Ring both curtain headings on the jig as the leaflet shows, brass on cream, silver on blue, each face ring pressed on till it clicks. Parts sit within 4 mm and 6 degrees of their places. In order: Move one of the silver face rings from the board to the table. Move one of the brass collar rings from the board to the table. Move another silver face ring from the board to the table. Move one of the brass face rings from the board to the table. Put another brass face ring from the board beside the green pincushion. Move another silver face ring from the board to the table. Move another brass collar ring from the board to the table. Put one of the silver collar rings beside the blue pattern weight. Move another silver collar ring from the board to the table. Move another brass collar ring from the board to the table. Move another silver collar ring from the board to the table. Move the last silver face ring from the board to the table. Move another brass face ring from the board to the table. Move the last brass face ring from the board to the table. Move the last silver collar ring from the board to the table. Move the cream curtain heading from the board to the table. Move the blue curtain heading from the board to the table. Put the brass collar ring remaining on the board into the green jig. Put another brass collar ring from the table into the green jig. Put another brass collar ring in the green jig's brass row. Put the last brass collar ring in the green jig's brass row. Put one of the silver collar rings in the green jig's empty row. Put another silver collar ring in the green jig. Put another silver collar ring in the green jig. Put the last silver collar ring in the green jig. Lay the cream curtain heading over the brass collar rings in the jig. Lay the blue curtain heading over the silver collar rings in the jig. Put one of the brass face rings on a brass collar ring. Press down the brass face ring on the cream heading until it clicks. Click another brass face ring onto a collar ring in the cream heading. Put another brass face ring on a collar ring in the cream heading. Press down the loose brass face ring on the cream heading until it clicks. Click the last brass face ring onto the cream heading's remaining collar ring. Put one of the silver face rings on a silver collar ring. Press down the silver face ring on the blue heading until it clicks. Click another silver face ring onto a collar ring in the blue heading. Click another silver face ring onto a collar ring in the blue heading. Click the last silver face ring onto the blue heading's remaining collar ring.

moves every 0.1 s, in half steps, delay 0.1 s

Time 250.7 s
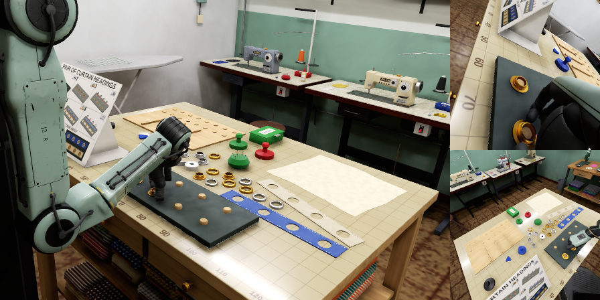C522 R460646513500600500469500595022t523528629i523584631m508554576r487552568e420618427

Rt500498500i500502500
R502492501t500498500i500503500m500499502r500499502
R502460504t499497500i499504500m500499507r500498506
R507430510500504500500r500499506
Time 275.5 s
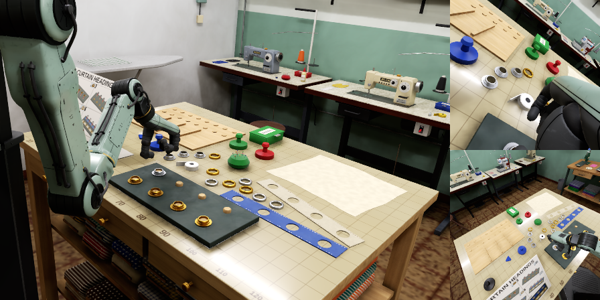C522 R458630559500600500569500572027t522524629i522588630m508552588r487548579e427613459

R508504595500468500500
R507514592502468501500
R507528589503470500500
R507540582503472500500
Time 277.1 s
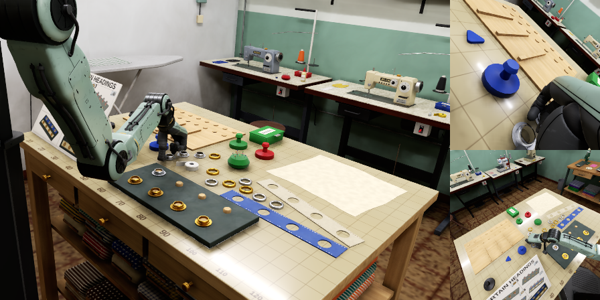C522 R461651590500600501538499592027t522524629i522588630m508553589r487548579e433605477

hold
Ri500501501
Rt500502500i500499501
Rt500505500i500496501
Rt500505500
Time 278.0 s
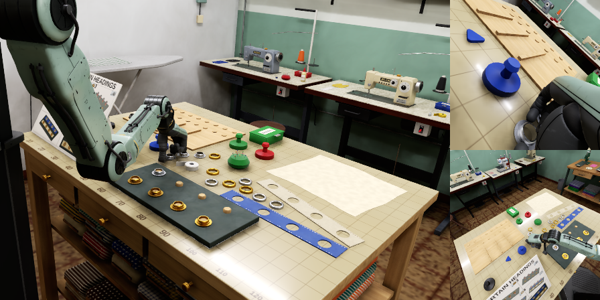C522 R461651591500600501538499592022t522528629i523584630m508553589r487548579e433605477

Rr500500496
Rt500503499i500496500m500500496
Rm500500496r500500497
Rt500503499m500500496r500500497
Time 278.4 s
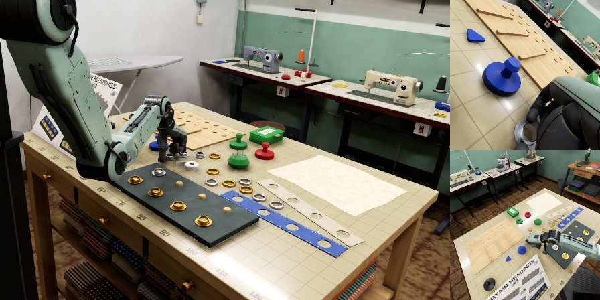C522 R461651590500600501538499592021t522528629i523584630m508553584r487548575e433605477

Rt500504499m500500496r500500497
Ri501496499m500500496r500501497
R500498500m500500496r500501497
R498470499
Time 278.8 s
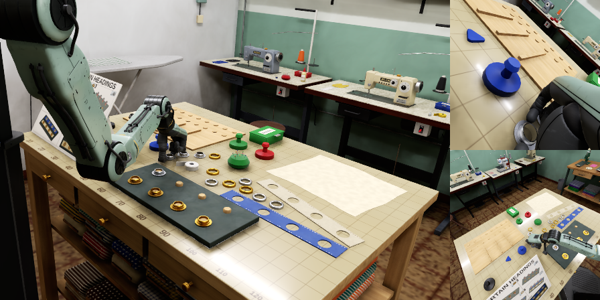C522 R461650590500600501538500592021t522528629i523584630m508553578r487549571e433605477

R500436497m500501498r500501497
R503416490
R506412478
R514434451499502502500m500500499r500502499
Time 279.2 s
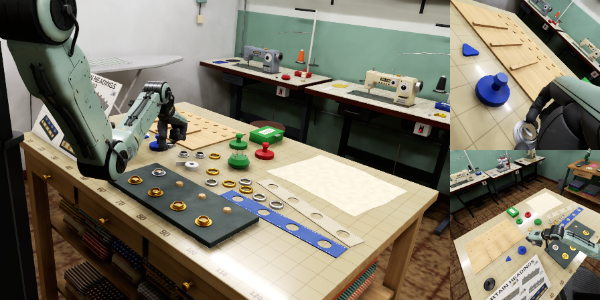C522 R461635588500600501538499592021t522528629i523584630m508554577r487550568e434604478

R521462424497504500500
R521484409497504500500
R524494406
R523500403499502502500
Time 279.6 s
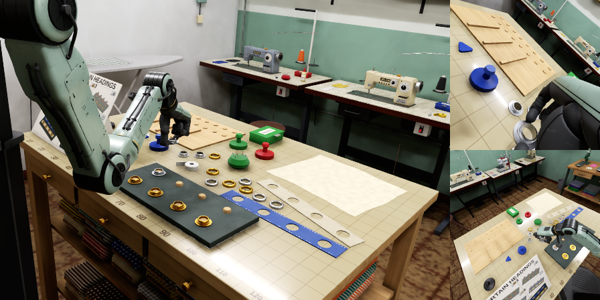C522 R466629567500600501541499591021t522528629i523584630m508554576r487552568e434610466

R523502403497504500500
R525504404497504500500
R524504406
R523508403498504499500
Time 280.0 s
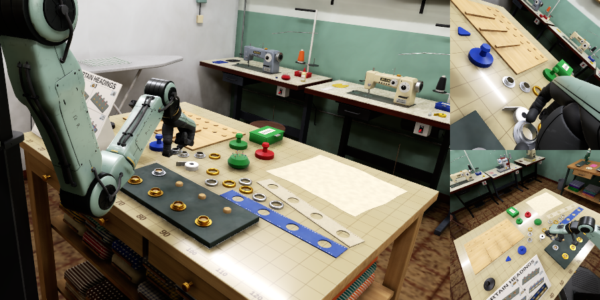C522 R472630546500600501543499590021t522528629i523584630m508554576r487552568e431615450

R524510406
R519512423497502500500
R515512442497502500500
R509508467
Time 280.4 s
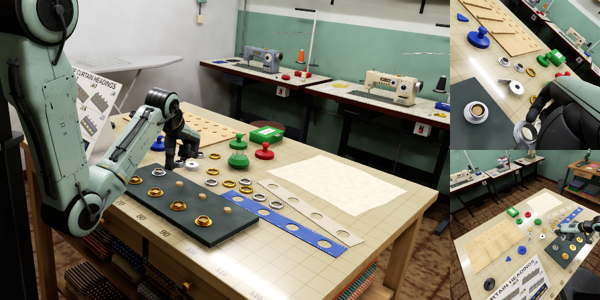C522 R475632531500600501545499589021t522528629i523584630m508554576r487552568e427617437

hold
hold
hold
R500522500
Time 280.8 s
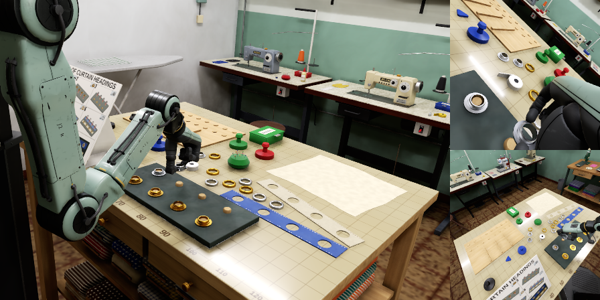C522 R475633530500600500545500589021t522528629i523584630m508554576r487552568e426618437

R500542497
R500548497
R500544500
R500538500
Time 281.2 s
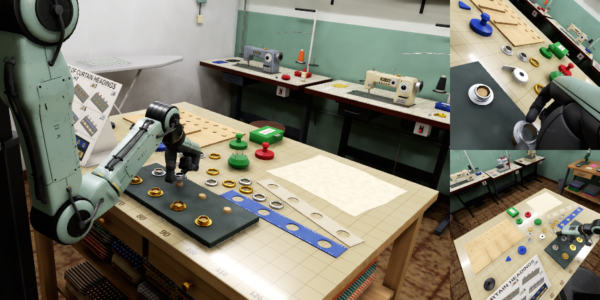C522 R475642529500600500545500589021t522528629i523584630m508554576r487552568e424618433

R500528500
R500514500
hold
hold
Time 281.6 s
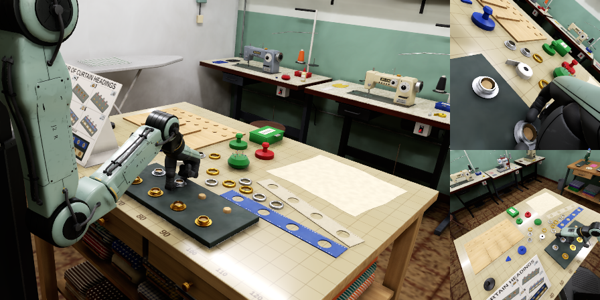C522 R475646530500600501545499589021t522528629i523584630m508554576r487552568e423618432

R500502500t501502499i500498499
R500500500t500501500i500500501
Rt500499500i500501500
R500498500
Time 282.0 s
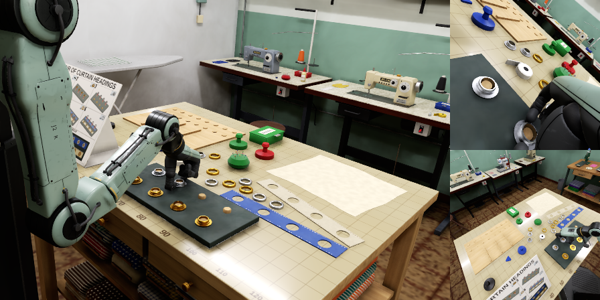C522 R475646529500600500545500589022t522528629i523584630m508554576r487552568e423618432

Rt500498500i500502500
R500492500t500497500i500503500m500499503r500499502
R500462503i499503500m500499507r500497507
R500432510m500498509r500497508
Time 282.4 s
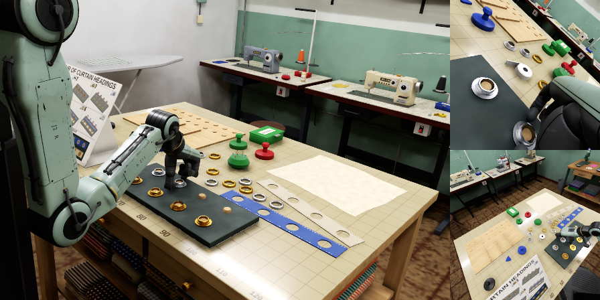C522 R475642530500600500545500589026t522525629i523587630m508553579r487551570e424618433

R506428536i499501500m500500507r500498508
R512442565i500501500m500500506r500499505
R517468589r500500503
R516488601499502502500m500500503r500500502
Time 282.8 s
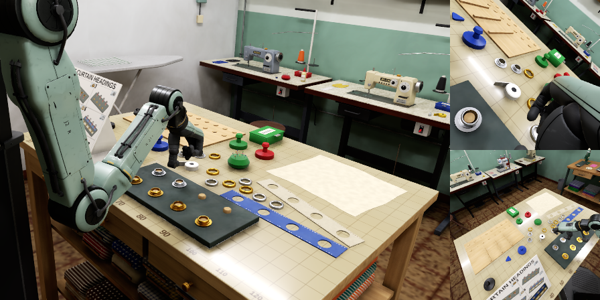C522 R478630546500600500545500589027t522525629i522588630m508552588r487548579e432615448

R516498601
R518498602
R518498602
R518500602
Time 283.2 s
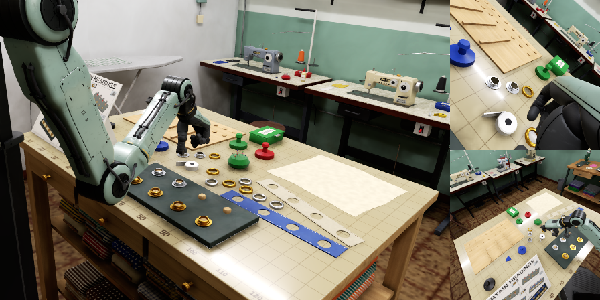C522 R482629568499600499546502589027t522525629i522588630m508552589r487548580e439609467

R516506601
R516512601504502498500
R515524592
R513534584
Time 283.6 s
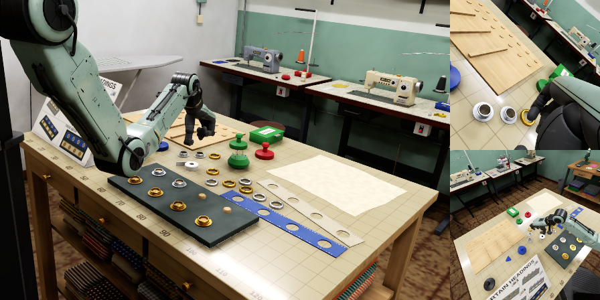C522 R485632588499600499546501589027t522525629i522588630m508552589r487548580e444599483

R513540571
R509540556
R505526531
R501510508
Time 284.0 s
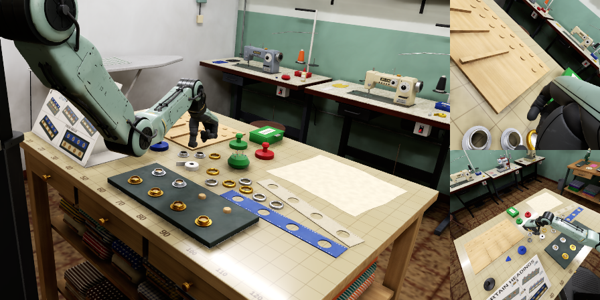C522 R487640600499600499546501589027t522525629i522588630m508552589r487548580e446592492

R500502500
hold
R500502500
R500524500
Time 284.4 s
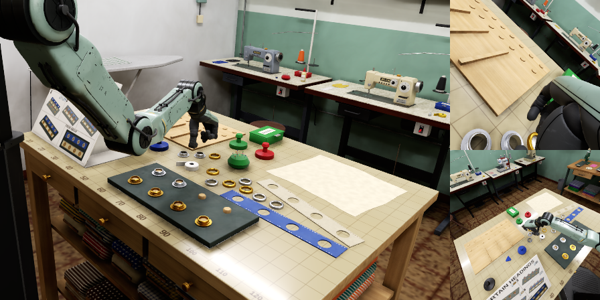C522 R487640600500600500546500589027t522525629i522588630m508552589r487548580e446592491

R501548498
R501552498
R501542498
R500524500
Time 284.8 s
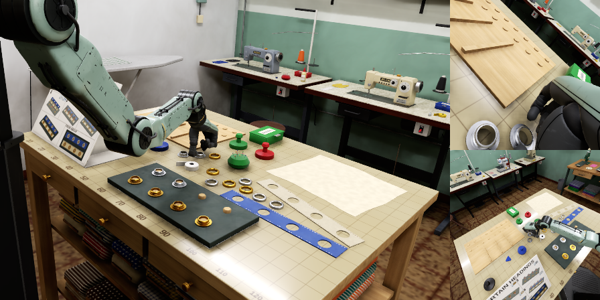C522 R488651600500600500546500589027t522525629i522588630m508552589r487548580e446593491

R500508500
hold
hold
Rt500503500i500498501
Rt500505500i500496501
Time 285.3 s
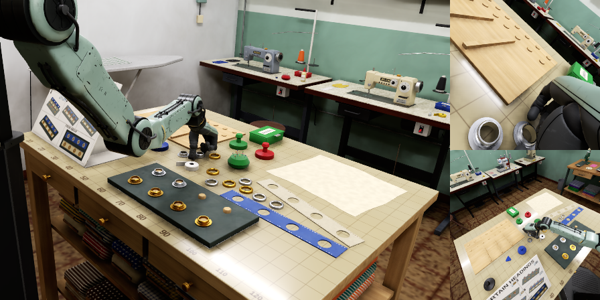C522 R488651600500600501547500589026t522525629i522588630m508552589r487548580e446593491

Rt500505500i500496501
Ri501495500
Rt500498500i500499500
Rt500500499i500497499m500500499r500500499
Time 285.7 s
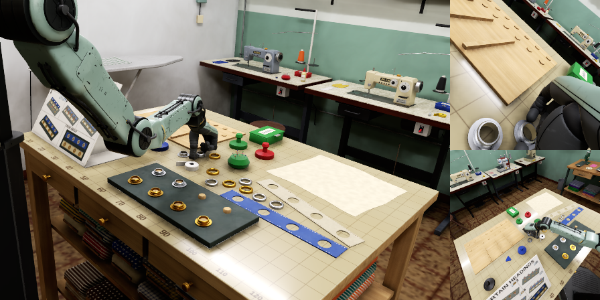C522 R488651600500600501547499589022t522528629i523585631m508552589r487548580e446593491

Rt500503498i500496498m500500496r500500496
Rt500503499i500497499
Rt500504499i500496499m500500496r500500496
Rm500500496r500500497
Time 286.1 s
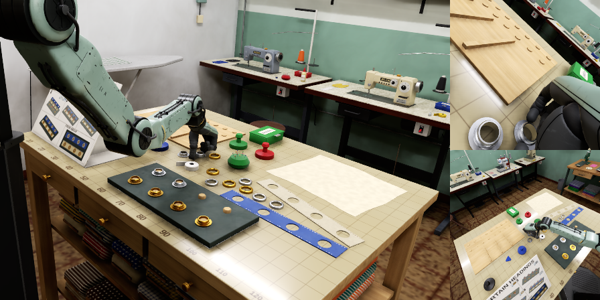C522 R488651600500600501547500589022t522528629i523584630m508552585r487548575e446593491

Rm500500496r500500497
Rm500500496r500501497
hold
R500490500m500500496r500501497
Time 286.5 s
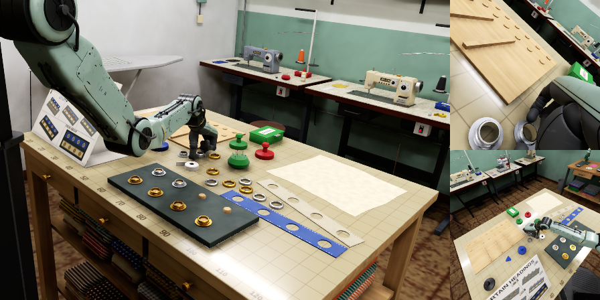C522 R488651600500600501546500589022t522528629i523584630m508552580r487549572e446593491

R500458500
R501426496i501495499m500501497r500501497
R501410486
R501416464500502500500
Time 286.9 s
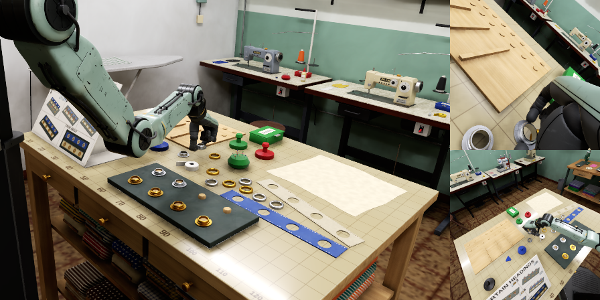C522 R488638599500600501547499589022t522528629i523584630m508553577r487550568e446593490

R505442435m500501499r500501499
R507472411497502500500
R507490401
R507498399499502502500
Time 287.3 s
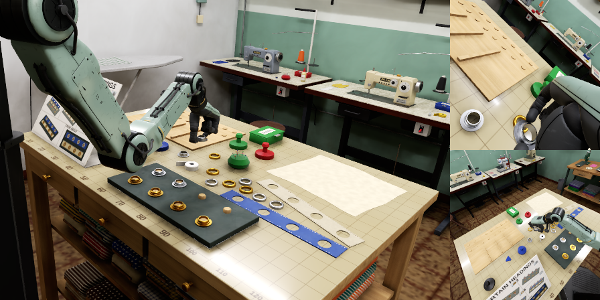C522 R489630581501600501548499588022t522528629i523584630m508554576r487551568e444602478

R508500400
R508500400497502500500
R510500398497504500500
R507500399
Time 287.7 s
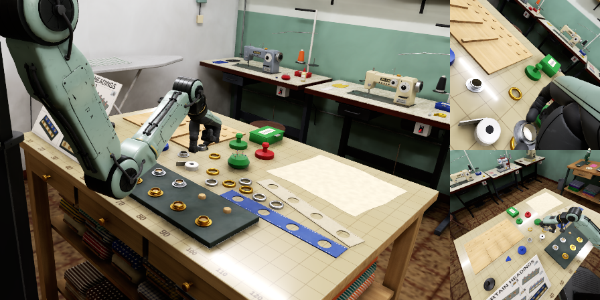C522 R491629556501600501550499587022t522528629i523584630m508554576r487551568e441610462

R507502399
R508502400497502500500
R508502400
R507504399497502500500
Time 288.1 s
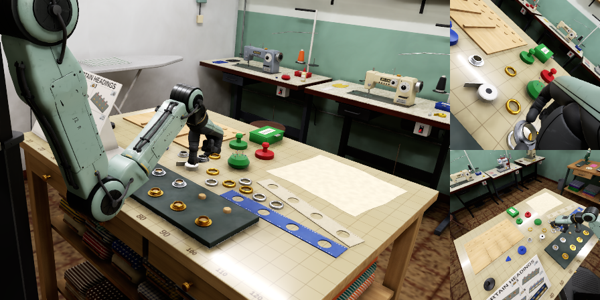C522 R492630536501600501551499586022t522528629i523584630m508554576r487551568e435615447

R507506399499504502500
R507510406
R508512421
R506510445
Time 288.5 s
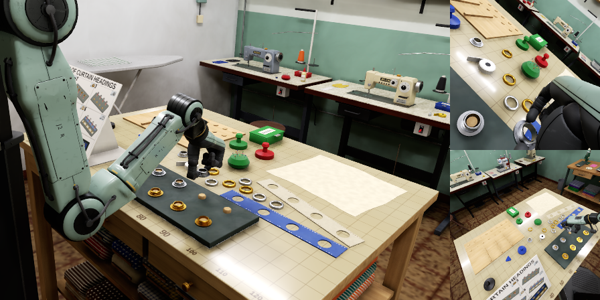C522 R493632516500600501552499585022t522528629i523584630m508554576r487551568e428618435

R502506474
hold
hold
R503522500
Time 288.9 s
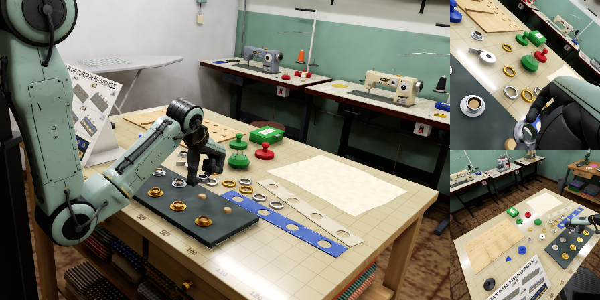C522 R493633513500600501552500585022t522528629i523584630m508554576r487551568e427618433

R504542498
R502548497
R501546498
R501538498
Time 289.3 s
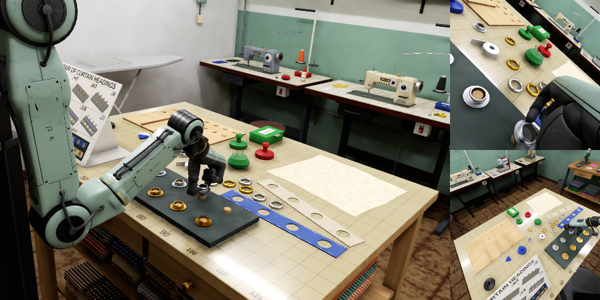C522 R494642512500600500552500585022t522528629i523584630m508554576r487551568e424618431

R500528500
R500514500
hold
hold
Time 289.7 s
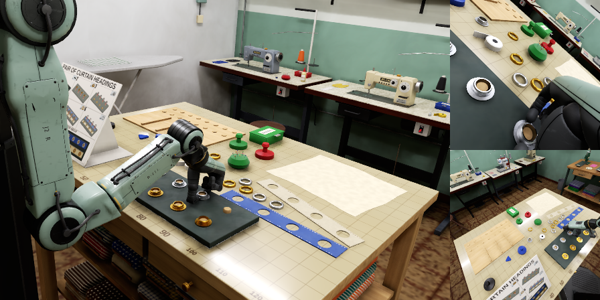C522 R494646512500600501552499585022t522527629i523584630m508554576r487551568e422618429

Rt500502499i500498499
R500500500t500501500i500500501
Rt500499500i500501500
R500498500i500501500
Rt500498500i500502500
R502490501t500497500i500503500m500499502r500499502
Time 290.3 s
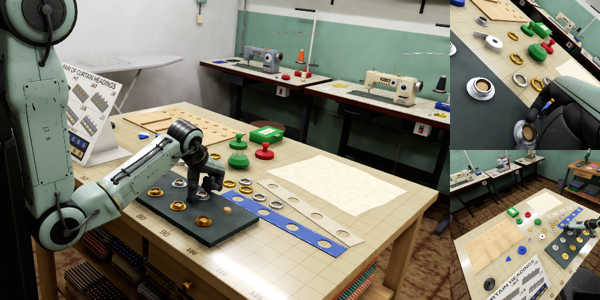C522 R494646512500600500552500585024t522527629i523585630m508554576r487551568e422618429

R500458503i500503500m500499507r500498506
R497428510498500499500i499502500m500498509r500499506
R489428542498494499500m500499509r500499507
R482444576499490502500m500500506r500499506
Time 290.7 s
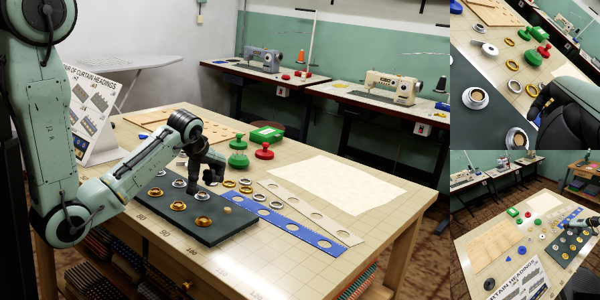C522 R494635514501600500552499585027t522524629i522588630m508552584r487550573e428618435

R479470596499488502500i500501500m500501504r500499505
R476492604500486500500
R474500607500484500500m500500502
R474498607502484501500r500500501
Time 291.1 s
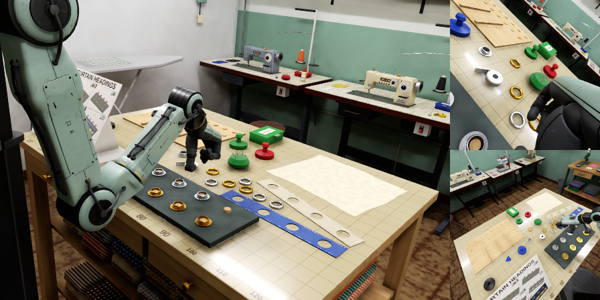C522 R488630539501600499542501591028t522524629i522589630m508553589r487549579e436615449

R474498607502486501500
R474500607503486500500
R474502607503484500500
R474502607503484500500
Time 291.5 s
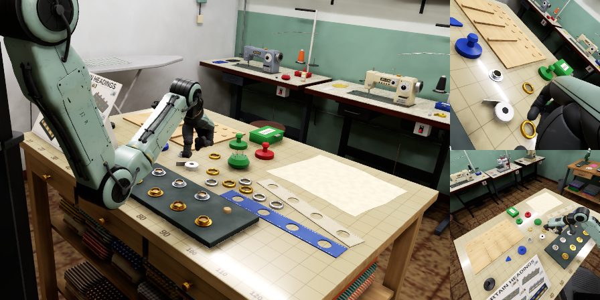C522 R482630563500600498531501595028t522524629i522589630m508552590r487549580e441609465

R475502606503486500500
R475508606504486501500
R475524603504486501500
R478540595503486500500
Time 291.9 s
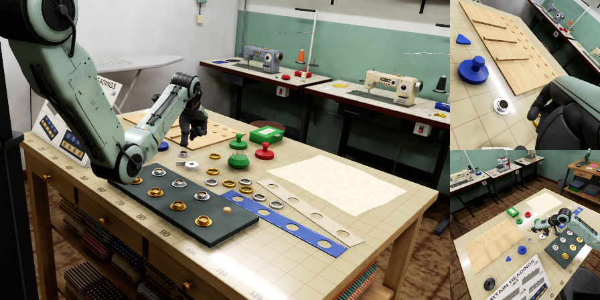C522 R477631584500600499522501598028t522524629i522589630m508552590r487549580e443601481

R482544579503488500500
R486540557503492500500
R492526529
hold
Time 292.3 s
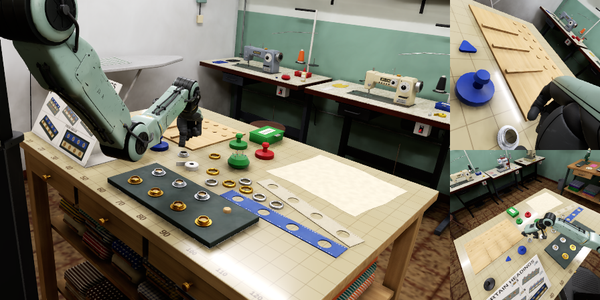C522 R473640600500600498514502599028t522524629i522589630m508552590r487549580e444594490

hold
hold
R503502500502500501500
hold
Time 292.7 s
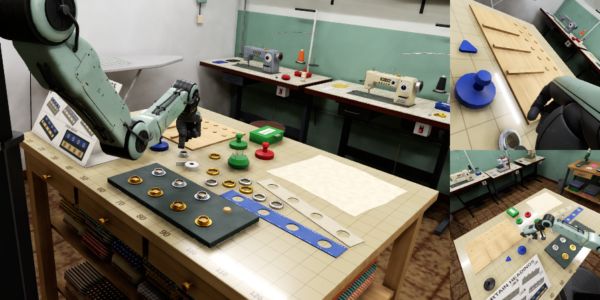C522 R473640600500600499514501599028t522524629i522589630m508552590r487549580e444595489

R498514499
R494538498
R493552500
R497546500
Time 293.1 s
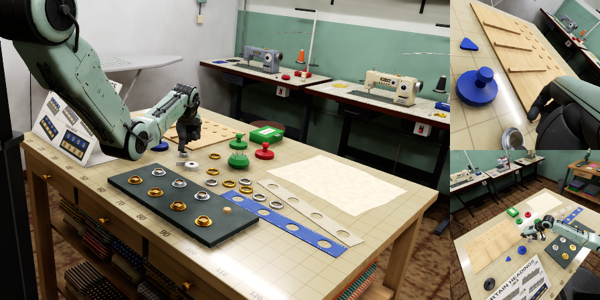C522 R473646600500600499514501599028t522524629i522589630m508552590r487549580e444595489

R500530500
hold
R500504497
hold
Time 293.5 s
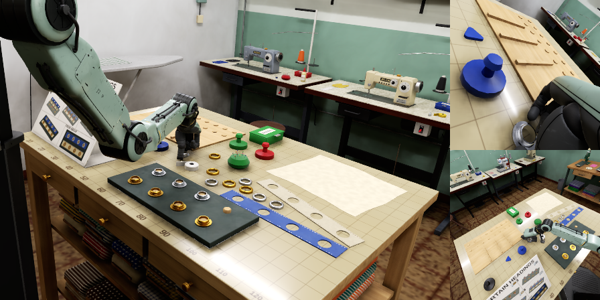C522 R473651600500600500514500599028t522524629i522589630m508552590r487549580e444595489

R498504499500500500500i500500501
Rt500504500i500497501
Rt500506500i500496501
Ri501495501
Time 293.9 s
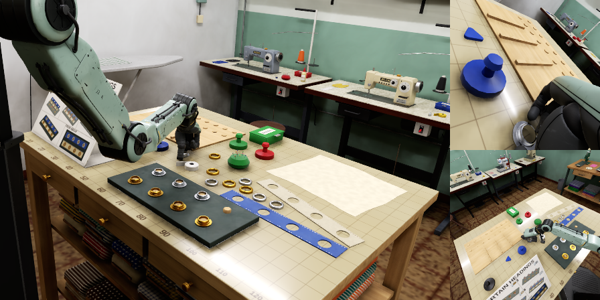C522 R473651600500600501514499599024t522527629i522587630m508552590r487549580e443596488

Ri501495501
Rt500498500i500499501
Rt500499499i500499499m500500499r500500499
Rt500502499i500497499m500500496r500500496
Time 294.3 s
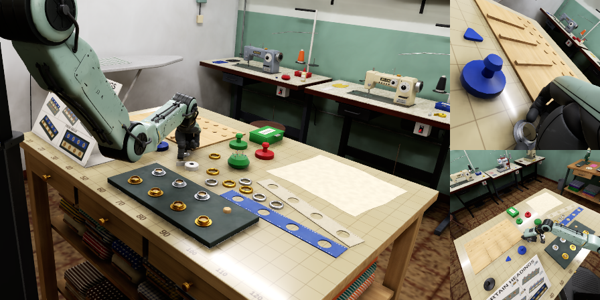C522 R473651600500600501514499599022t522528629i523584630m508552590r487549580e443596488

Rt500502499
Rt500503499i500497500m500500496r500500496
Ri500496500m500500496r500500497
Rt500504499m500500496r500500497
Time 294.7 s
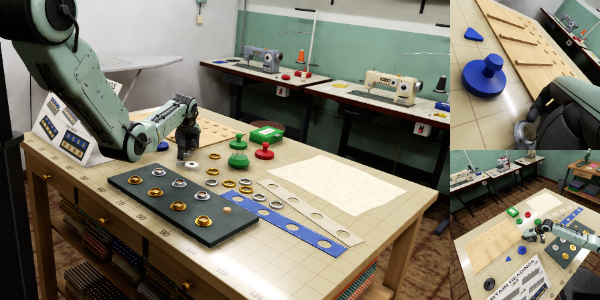C522 R473651600500600500514500599021t522528629i523584630m508552585r487549575e443596488

Rm500500496r500500497
Rm500500496r500501497
R501486498
R501452498m500500497r500501497
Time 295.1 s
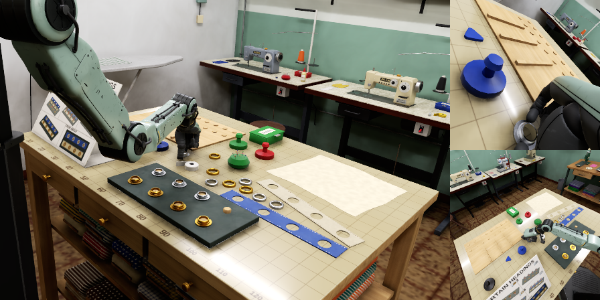C522 R472651600500600500514500599021t522528629i523584630m508553580r487549571e443596488

R502420494t500504499i501495498m500501497r500501497
R506408482
R515422459
R527450433m500501499r500501499
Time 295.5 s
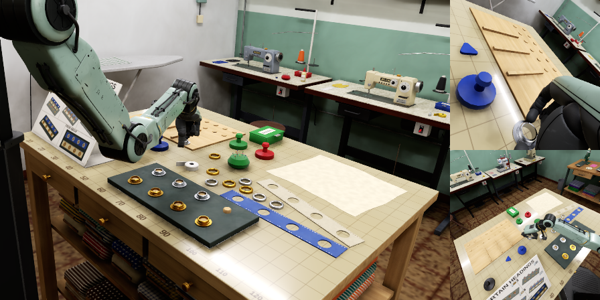C522 R473634597500600501514499599021t522528629i523584631m508554577r487550568e444597486

R533478413499502502500
R537494405
R538500404497502500500
R536500403
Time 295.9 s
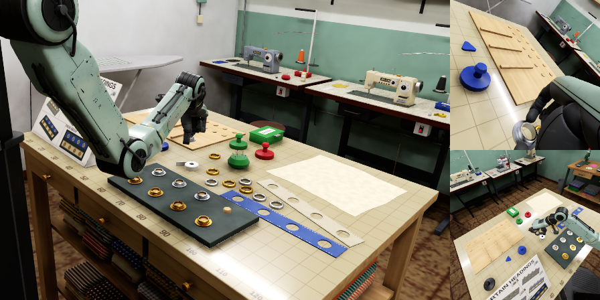C522 R481630578500600501515499599022t522528629i523584631m508554576r487551567e445605473

R536500403497502500500
R538502404
R537502405
R535500404499502502500
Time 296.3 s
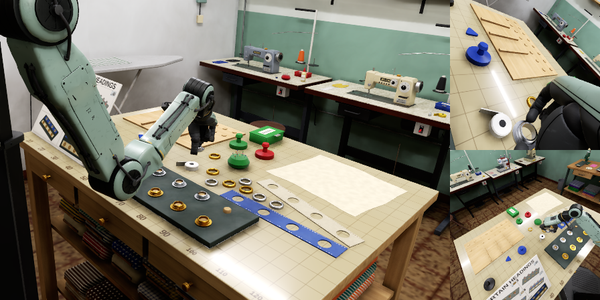C522 R490630554500600501516499599022t522528629i523584631m508554576r487551567e444610460

R536500403
R538502404497502500500
R538502404
R536500403497502500500
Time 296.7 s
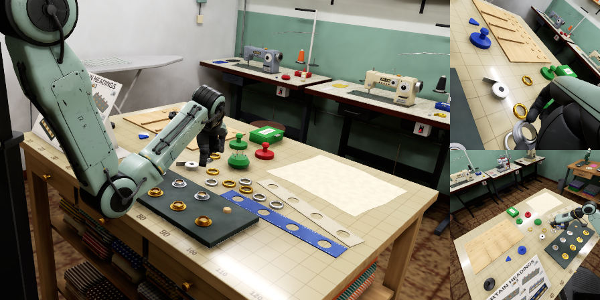C522 R498630533500600501518499598022t522528629i523584631m508554576r487551567e443614449

R536500403
R538502404497502500500
R538504404
R535510404
